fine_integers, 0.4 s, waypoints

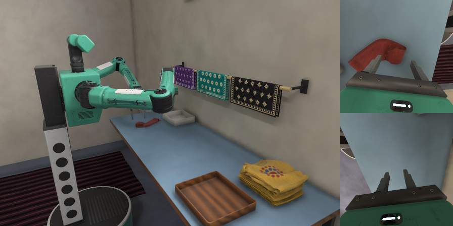R 545 -227 233, 1 1 -100, 100 1 1, 40. L 449 114 71, -2 -1 -100, -97 25 1, 85. Base. Camera -67 -1464 637, 42 85 -31, 89 -45 -3
54463,-22732,23341,-22108,-22256,-194,4017,44884,11352,7108,19074,-24725,-64,8494,0,0,0

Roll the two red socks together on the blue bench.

54442,-22734,23341,-22111,-22260,-197,4017,45744,11598,2298,19713,-24739,503,9095,6,-18,1
